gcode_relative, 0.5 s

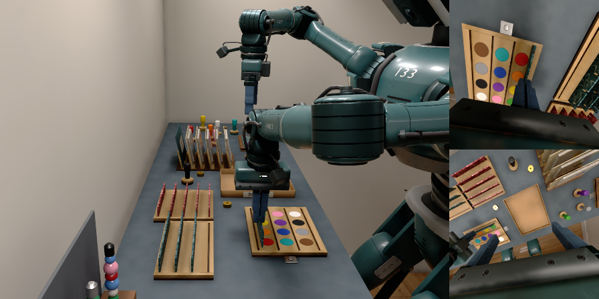R 400 -195 241, -1 -1 -100, -17 -98 1, 110. L 397 72 53, 0 -4 -100, 100 2 0, 2. Base. Camera 495 853 466, -2 -95 -32, -100 2 2

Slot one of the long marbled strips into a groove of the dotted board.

T2 G91 G1 X6.0 Y-6.6 Z-9.7 A0.0 B0.0 C-0.5 S0.0
